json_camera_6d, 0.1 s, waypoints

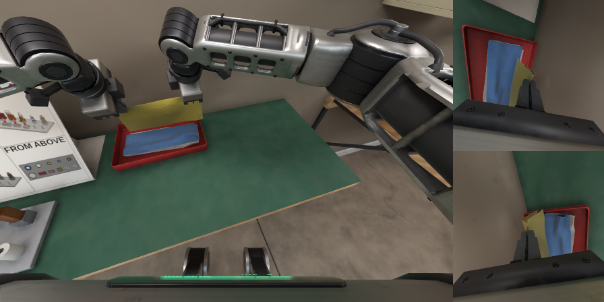R -106 -164 459, -15 10 98, 24 97 -6, 2. L -291 -120 426, -15 11 98, -24 -97 7, 2. Base. Head 0 52. Camera 414, 0 -62 -79
{"right": {"position": [-0.106, -0.164, 0.459], "rotation": [0.959, -0.224, 0.174, 0.237, 0.969, -0.062], "gripper": 0.002}, "left": {"position": [-0.291, -0.120, 0.426], "rotation": [-0.959, 0.223, -0.173, -0.237, -0.969, 0.067], "gripper": 0.002}, "base": [0.000, 0.000, 0.000], "head": [0.000, 0.907]}

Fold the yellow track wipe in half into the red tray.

{"right": {"position": [-0.134, -0.182, 0.483], "rotation": [0.958, -0.227, 0.177, 0.233, 0.972, -0.010], "gripper": 0.000}, "left": {"position": [-0.319, -0.138, 0.449], "rotation": [-0.959, 0.222, -0.175, -0.227, -0.974, 0.011], "gripper": 0.000}, "base": [0.000, 0.000, -0.001], "head": [-0.008, 0.901]}
